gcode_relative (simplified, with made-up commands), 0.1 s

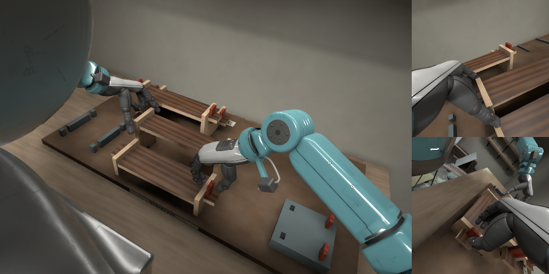R 408 -77 100, 1 6 -100, -9 99 5, 32, tips 15 23 124, 22 70 125, 3 70 126. L 487 169 124, 1 -47 -88, -100 -1 0, 66, tips 15 9 124, 15 -102 125, 6 -43 74. Camera 67 -211 547, 69 32 -65, 48 -87 8

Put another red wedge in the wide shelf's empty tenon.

T1 G91 G1 X0.3 Y-6.4 Z5.7
T2 G91 G1 X0.0 Y0.0 Z-2.0 A0.0 B0.0 C0.0 S66.6
